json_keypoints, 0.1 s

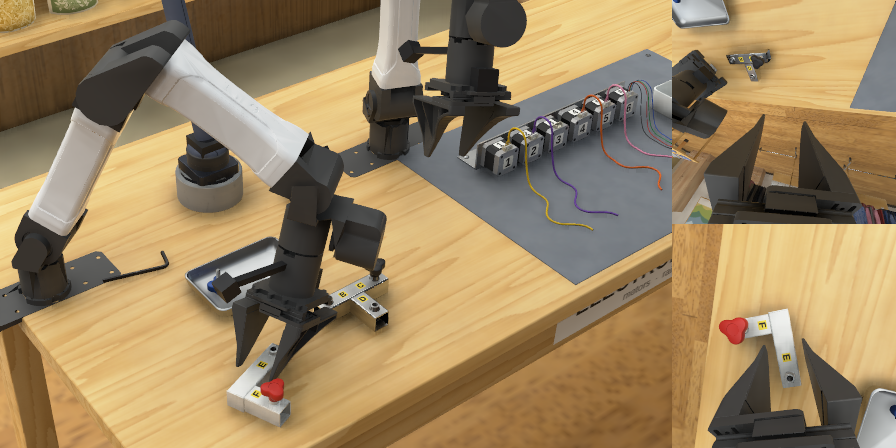R 381 -169 34, 14 -37 -92, -92 -38 1, 46. L 337 158 201, 28 -27 -92, 30 94 -19, 48. Camera 1216 -700 986, -63 49 -60, 60 80 2
{"right": {"points": [363.7, -123.9, 144.5, 411.1, -156.2, 34.1, 350.6, -181.3, 34.9]}, "left": {"points": [303.6, 190.2, 311.6, 347.5, 189.5, 194.8, 327.3, 125.8, 207.4]}}

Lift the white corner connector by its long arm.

{"right": {"points": [365.7, -127.9, 133.3, 413.7, -159.5, 23.0, 353.2, -184.7, 23.3]}}
